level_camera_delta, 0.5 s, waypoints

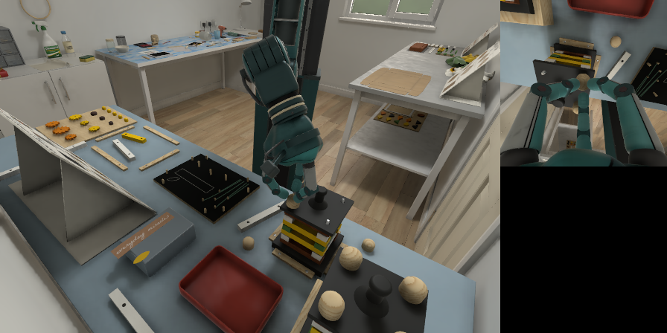R 94 332 382, 12 99 2, -51 4 86, 16, tips 0 -16 152, 13 8 152, -15 9 153. Base. Camera 501, 2 58 81, 100 -3 0

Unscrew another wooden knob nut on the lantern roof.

R500501500505545501501t500500500i500500500m501499500 B500500500
